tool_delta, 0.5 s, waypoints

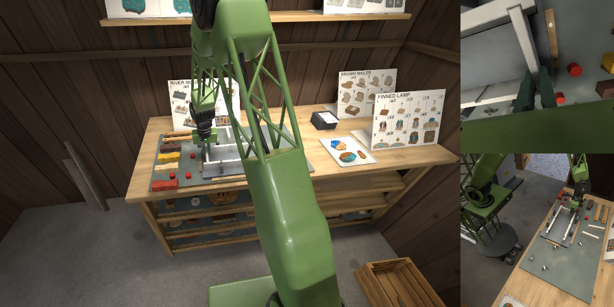R -115 634 696, 0 100 0, -99 0 -15, 11. Base. Camera 1534, 0 67 74, 100 0 0

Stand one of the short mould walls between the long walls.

R500500500500500501513
